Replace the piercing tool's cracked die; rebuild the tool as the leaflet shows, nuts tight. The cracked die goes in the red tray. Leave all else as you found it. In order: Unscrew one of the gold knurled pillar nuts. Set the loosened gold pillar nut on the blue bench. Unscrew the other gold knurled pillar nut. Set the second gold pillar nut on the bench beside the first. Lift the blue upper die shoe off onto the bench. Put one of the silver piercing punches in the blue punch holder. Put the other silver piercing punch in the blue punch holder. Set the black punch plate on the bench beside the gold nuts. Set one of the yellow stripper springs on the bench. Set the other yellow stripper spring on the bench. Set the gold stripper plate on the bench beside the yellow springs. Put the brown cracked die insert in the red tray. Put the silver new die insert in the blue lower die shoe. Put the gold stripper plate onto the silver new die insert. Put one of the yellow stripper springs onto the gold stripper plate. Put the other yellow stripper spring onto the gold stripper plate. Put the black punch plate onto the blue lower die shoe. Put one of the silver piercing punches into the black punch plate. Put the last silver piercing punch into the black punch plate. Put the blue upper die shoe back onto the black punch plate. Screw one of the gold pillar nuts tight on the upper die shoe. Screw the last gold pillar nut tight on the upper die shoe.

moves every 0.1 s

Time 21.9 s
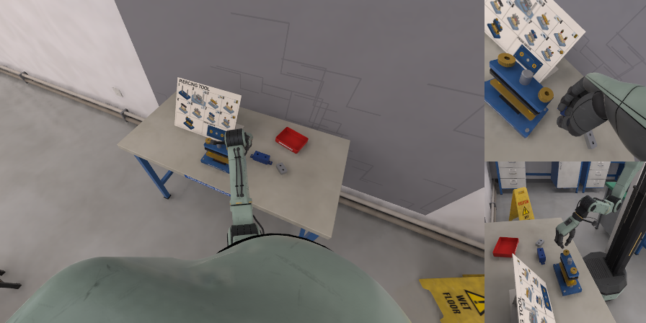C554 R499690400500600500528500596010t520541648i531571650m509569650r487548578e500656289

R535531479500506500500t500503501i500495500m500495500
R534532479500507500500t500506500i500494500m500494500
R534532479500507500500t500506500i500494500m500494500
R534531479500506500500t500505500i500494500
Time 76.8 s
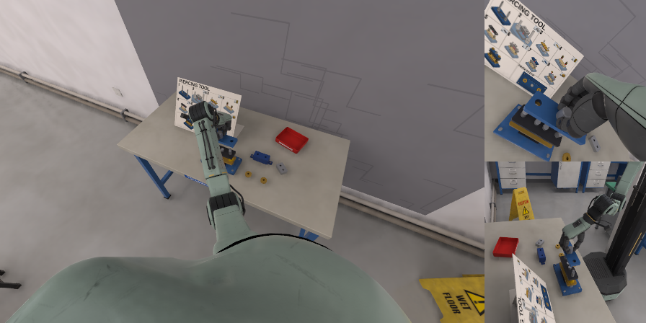C554 R474670415500600500544500590014t520539648i531572650m509573649r487551568e486642307

R537490490
R545500488
R549506487
R550510487
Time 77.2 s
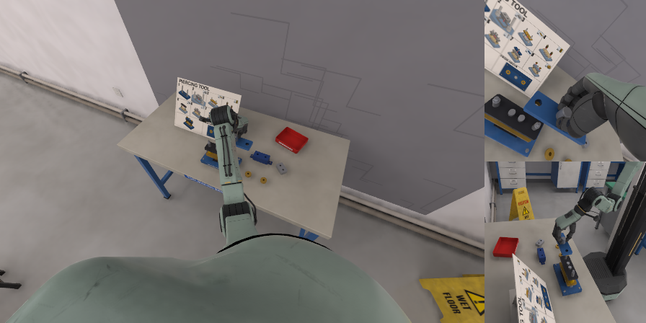C554 R494672409500600500544500590014t520539648i531572650m509573649r487551568e495647302

R549512487501500500500
R549514487
R549513487
R549513487
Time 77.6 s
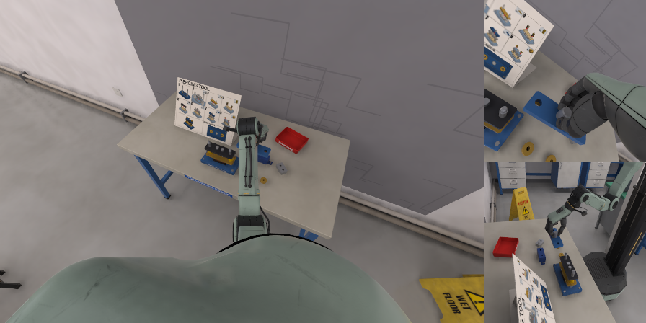C554 R516679404500600501544499590014t520539648i531572650m509573649r487551568e504652294

R548514487
R548513488
R549512487501501500500t503532487r499501500
R549512487
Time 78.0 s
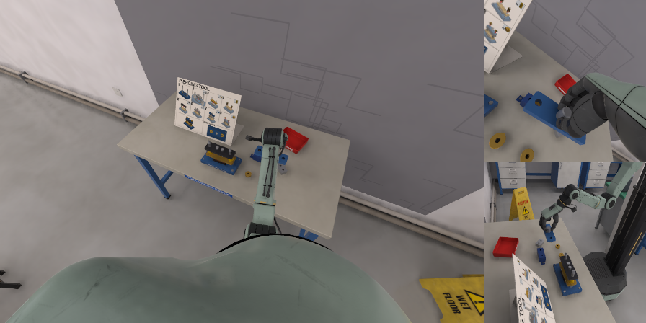C554 R535685399500600501544499590014t520539648i531572650m509573649r487551567e512655288

R548513487
R548513487
R548513487
R549513487
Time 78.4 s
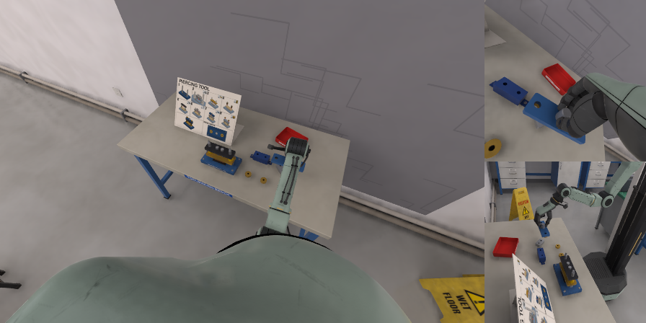C554 R559693392499600501544499590014t520539648i531571650m509573649r486552567e519656285

R549513487
R548512488
R547512488501500499500
R544513488
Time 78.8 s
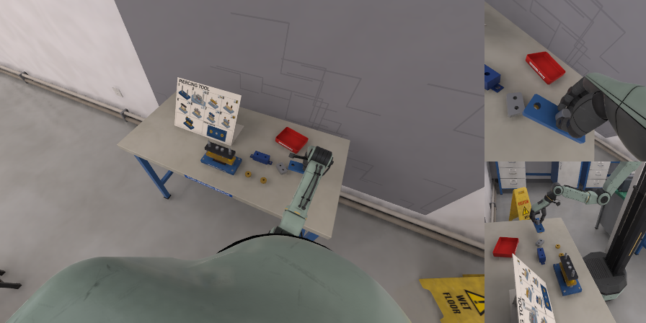C554 R581700387500600502544499590014t520539648i531571650m509573649r486552567e527655283

R539514489
R530514492501501500500
R521514494
R511512496
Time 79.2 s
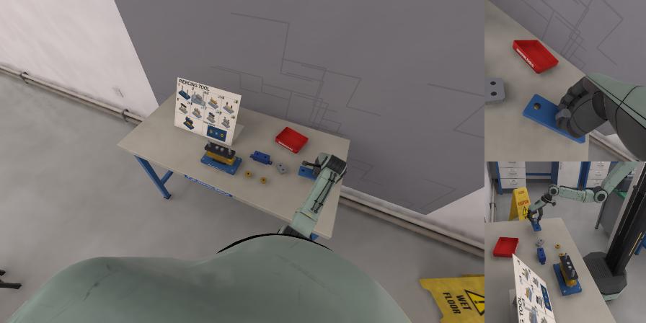C554 R593708384499600503544498590014t520539648i531571650m509573649r486552567e533653283

R503507499
R500502500
hold
hold
R499499499500501500500
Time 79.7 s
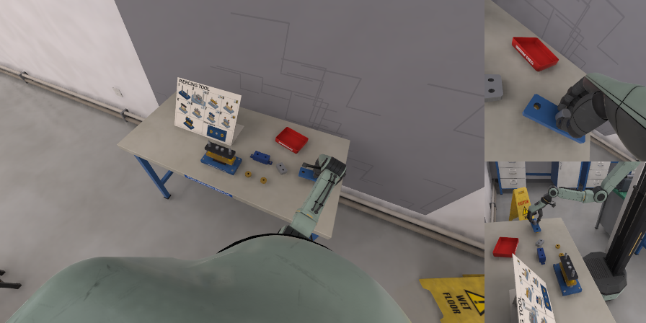C554 R594710384499600503545498589014t520539648i531571650m509573649r486552567e534653283

R499502499501503500500
R498507500501504500500
R498510500501504500500
R499509500500503500500
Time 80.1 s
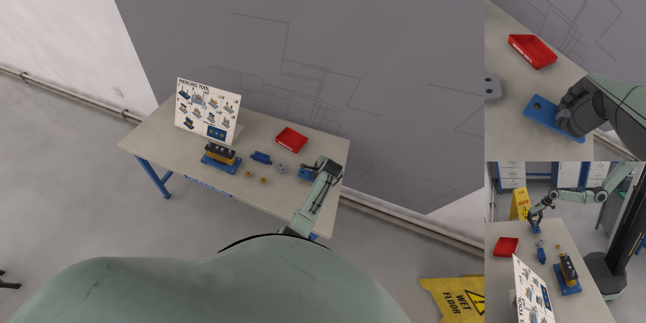C554 R593713384499600504549497587014t520539648i531571650m509573649r486552567e533654283

R500506499
R500501500
hold
hold
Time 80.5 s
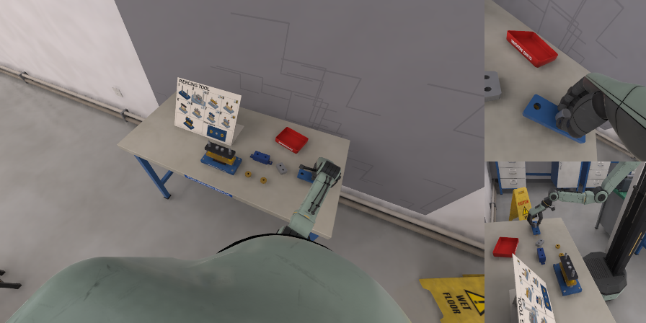C554 R593716384499600504550497586014t520539648i531571650m509573649r486552567e533654283

R499500500t501517495i499492497m499491497
Rt500499500i500499500m500499500
Ri500501500m500501500
hold
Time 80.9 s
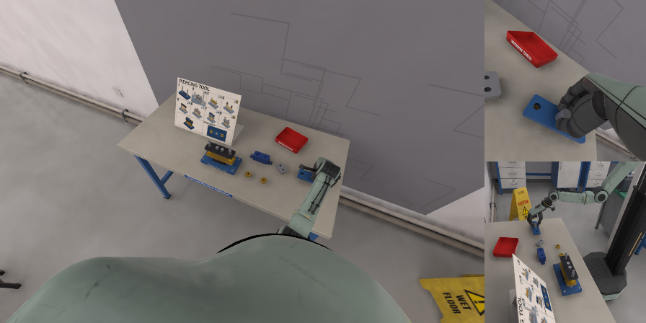C554 R593716384500600504550497586017t520536649i531572650m508574650r486552567e533654283

Rt500500499i499501500m500501500
R500499499i500501500m500501500
R500494499t500496500i500505500m500505500r500500501
R499488499t500492500i500511499m500509499r500498505
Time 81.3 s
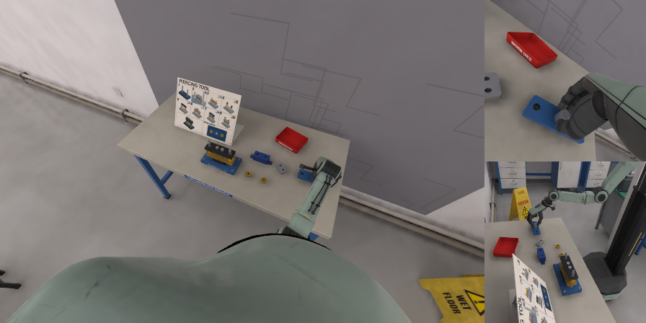C554 R593714384499600504550497586021t520535648i531574650m508577650r486552568e533654283

R498478500t500491500i500513499m500510499r501497508
R494470502t500495500i500508500m500505500r501497508
R483469505r500499506
R472471507499499500500r500500504
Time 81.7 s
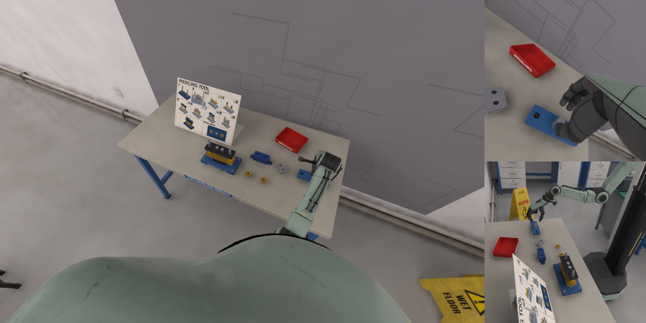C554 R588701385500600504550497586039t519527648i531586650m508585649r486548577e531654283

R461476510i500499500
R453482512r500500502
R450488513499499501500
R449491514
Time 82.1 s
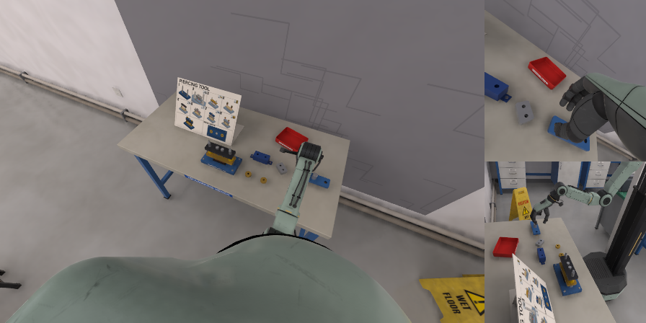C554 R567694391499600503549498587038t519528648i531585650m508585650r486549580e523656284

R449493514500499500500
R449494513500498500500
R448493513
R449493513499499500500
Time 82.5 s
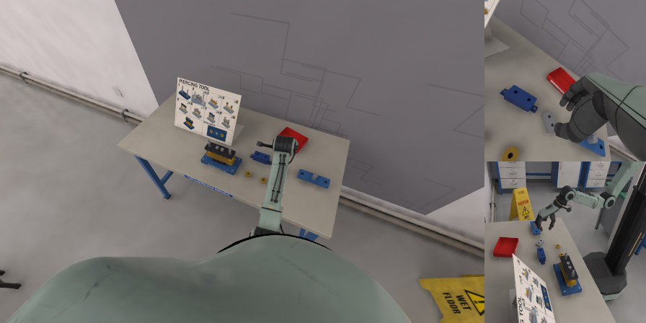C554 R544691397500600503548498588038t519528648i531585650m508585650r486549580e515657285

R449494513
R449494513499499501500
R449493513499498501500
R449493513
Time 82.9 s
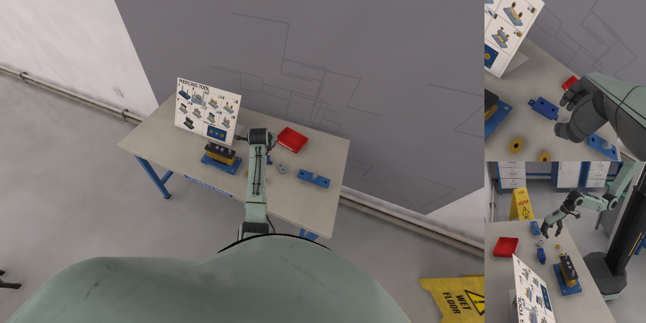C554 R521688403500600501546499589038t519528648i531585650m508585650r486549580e508655290

R449493513
R448492514500499500500
R448494513499499500500
R449493513499499500500
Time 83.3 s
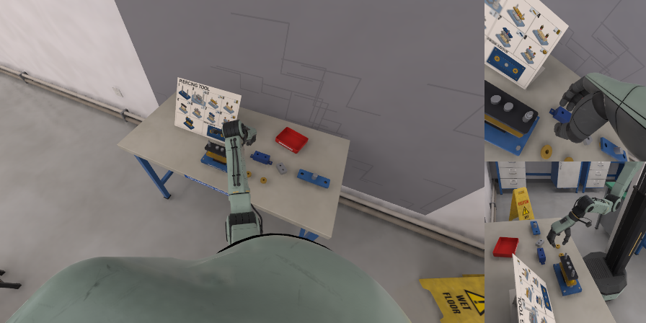C554 R498685409500600501545499589038t519528648i531585650m508585650r486549580e499651296

R450493513
R450493513500499500500
R452494512
R456496511500499501500
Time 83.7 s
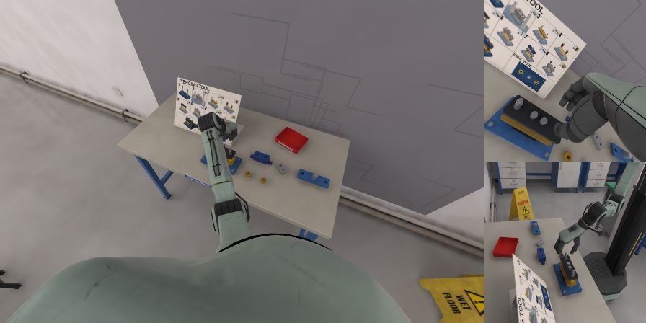C554 R479683414501600500545500590038t519528648i531585650m508585650r486549580e489645304

R465502508500499501500
R475507506
R486509503
R494508502
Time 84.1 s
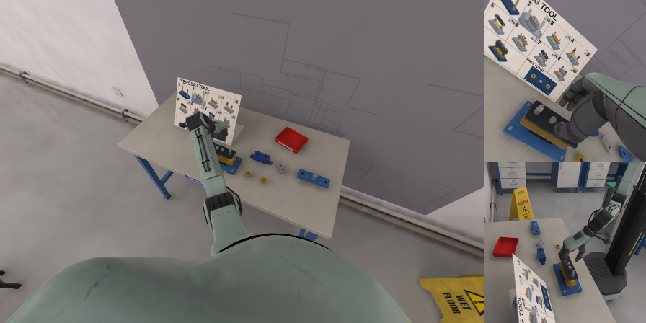C554 R467685417500600500544500590038t519528648i531585650m508585650r486549580e484641307

R499506500
R500502500
hold
hold
R500505500i500498500m500499500
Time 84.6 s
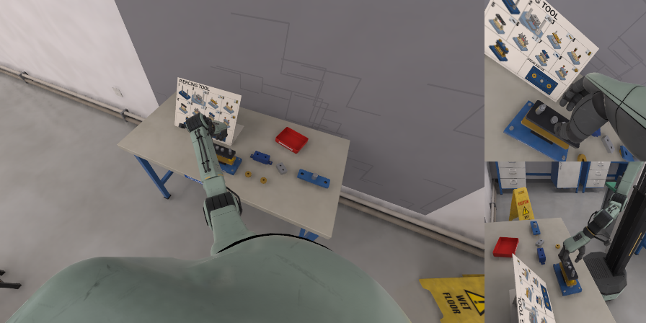C554 R467686417500600500544500590038t519528648i531585650m508585650r486549580e484641307

R500512500t500504500i500495500m500496500
R500518500m500496500
R500520500i500495500m500496500
R500516499t500503500m500496500
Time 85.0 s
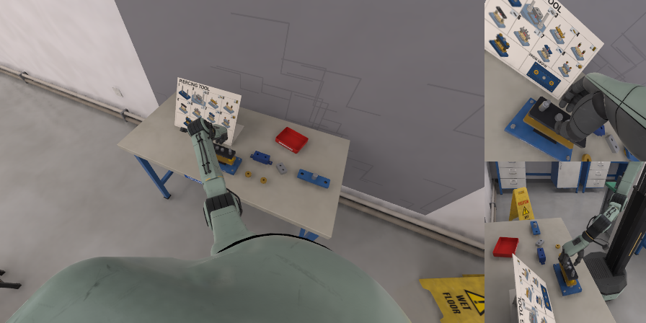C554 R467692417500600500544500590031t520531648i531580650m508581650r486549580e484642307

R500510500
R501504500t500499500m499500500
R501501500t501507499i499496499m500497499r500500498
Rt500499500i500501500m500500501r501500500
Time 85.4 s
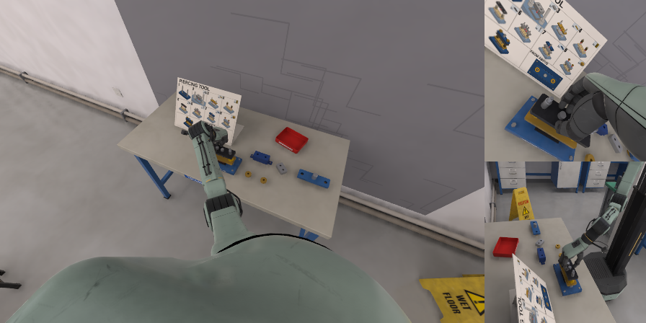C554 R467696417500600500544500590026t520533648i531577650m508579649r486549580e484642306

Rt500501500i500499500m500499500r501500500
Rt500506499i500496499m500496499r500500498
Rt500501501i500498500m500497500r499500500
Rt500502501i500496501m500496501
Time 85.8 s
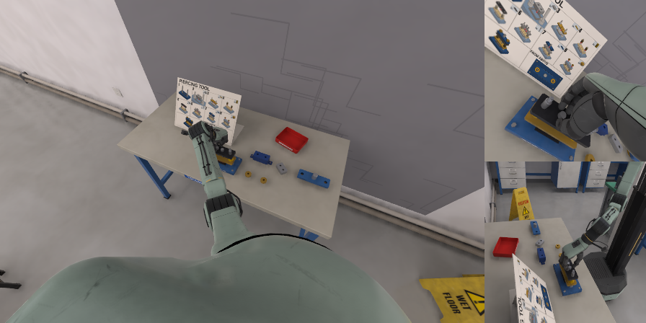C554 R467697417500600500544500590017t520538648i530574649m508575649r487549578e484642306

Rt499501501i500498501m500497501r500500502
Rt500504500i500495500m500495500
Rt500505500i500494500m500494500
Rt500505500i500494500m500495500
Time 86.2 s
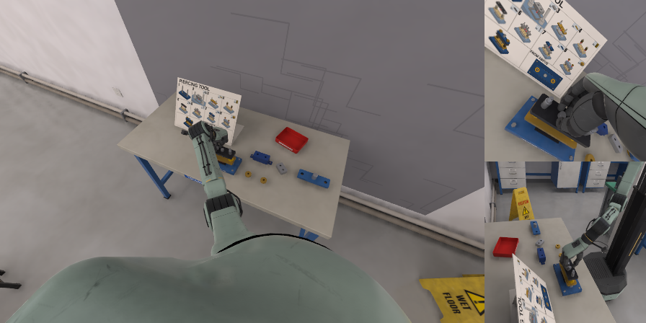C554 R467696417500600500544500590011t520540649i531570650m508570650r487549580e484642306

Rt500502500i500499500m500494500
Rt500505498i499497498m500498498r500500499
Rt501512496i499494497m500495497r500500496
Rt501515495i499493497m500495496
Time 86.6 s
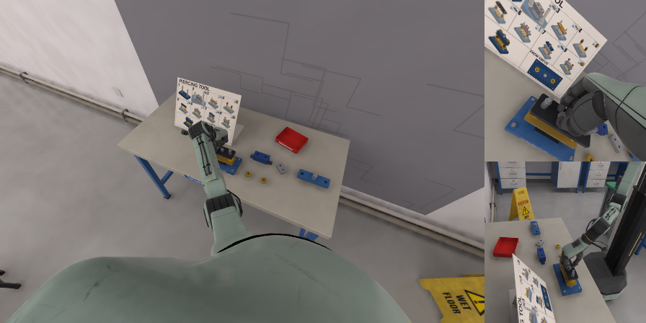C554 R467697417500600500544500590008t520541648i531569650m508568650r487549579e484642306

Rt501511497i499494499m500496498r500500496
Ri499494498m499495498r500500497
R500499500r500500497
Rt501511497r500500497
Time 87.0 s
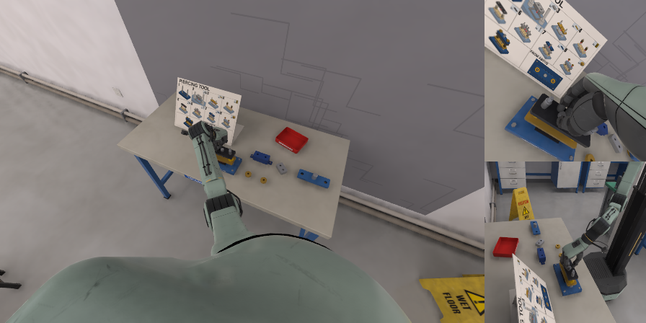C554 R467696417500600500544500590007t520542648i531568650m508567649r487549574e484642306

Rr500501497
Ri498494498r500501497
Rr500501497
R500499500t502512496r500501497
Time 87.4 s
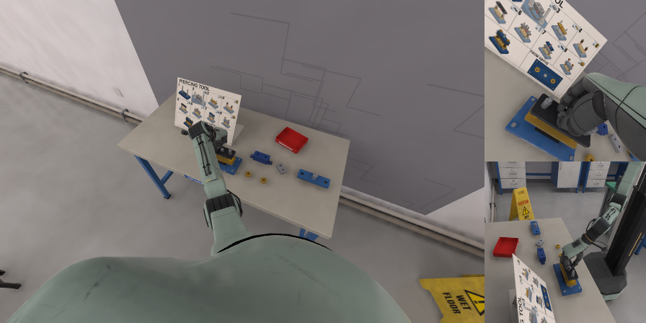C554 R467696417500600500544500590007t519542648i531568650m507567649r487550570e484642306

R500498500
R500493500i499493497r500502498
R500489500i499492497
R500488500t501513496m500495497
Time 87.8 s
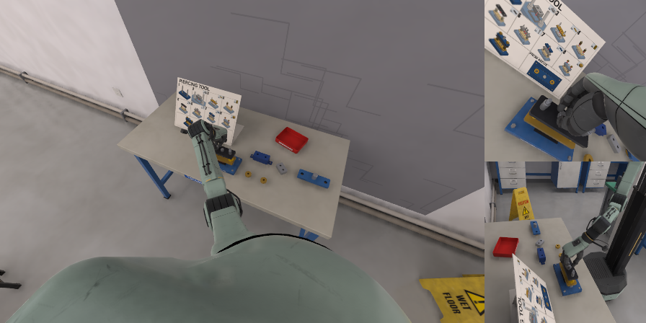C554 R467694417500600500544500590006t520542648i531569650m507567649r487551567e484642306

R500489500
R500493500t502514495i498492497m500494497
hold
hold
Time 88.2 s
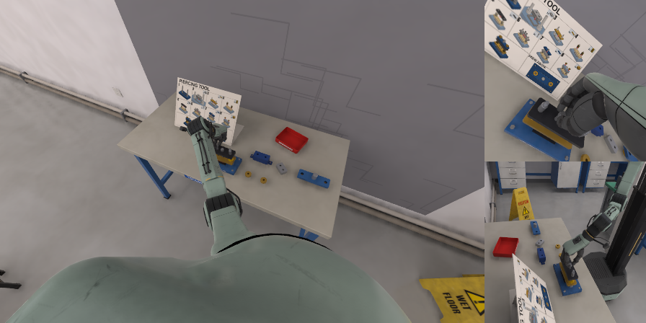C554 R467691417500600500544500590006t520543648i531568650m508567649r487552567e484642307

R500494500i498491497
R500487500
R500480500
R500475499
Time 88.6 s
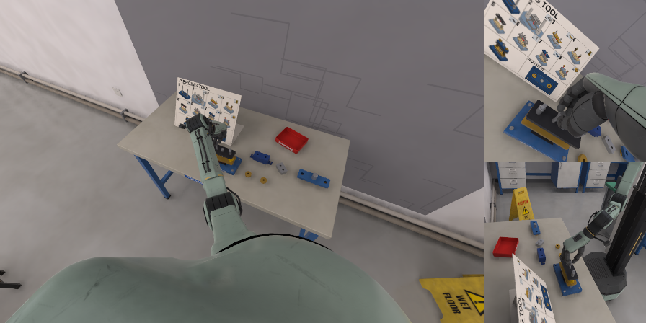C554 R467686417500600500544500590006t520543648i531568650m508567649r487552567e484641307

R501472500
R504473500
R514480501
R524490502
